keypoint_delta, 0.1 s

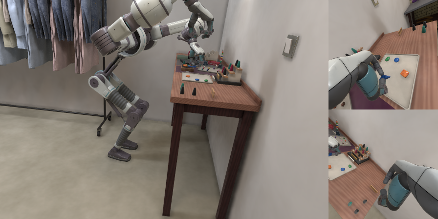R 184 99 1150, 1 100 0, 97 -1 22, 8, tips 24 37 133, 26 78 135, 9 54 92. L 250 325 1563, 1 100 -5, -68 5 73, 2, tips 24 -42 133, 27 -74 135, 9 -55 80. Camera 1270, 3 39 92, 100 -9 0

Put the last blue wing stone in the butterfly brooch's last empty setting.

R500500500496500499505500501t500499501i500500500m500500500 L500492521503500498489500498t501496498i501504498m500500501
